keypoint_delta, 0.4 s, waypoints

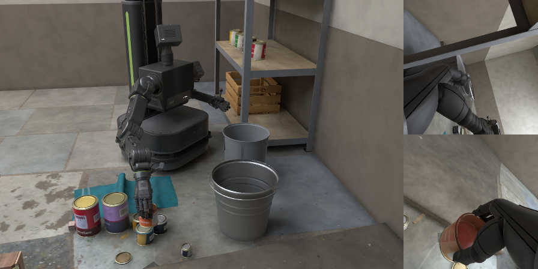R -198 833 1168, 5 100 -1, 14 -2 -99, 63, tips 12 4 105, 18 79 106, 3 80 105, -11 78 102, -23 77 91. L 106 723 2074, -44 -44 -79, -80 -21 56, 81, tips 13 10 103, 18 -89 104, 3 -89 105, -11 -90 102, -24 -88 86. Camera 1047, 0 41 91, 100 0 0

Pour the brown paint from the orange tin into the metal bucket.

R592441513499502477509497509t501528496i499484502m501490500r500500500l500501499 L500500500500500501500500501t500500500i500500500
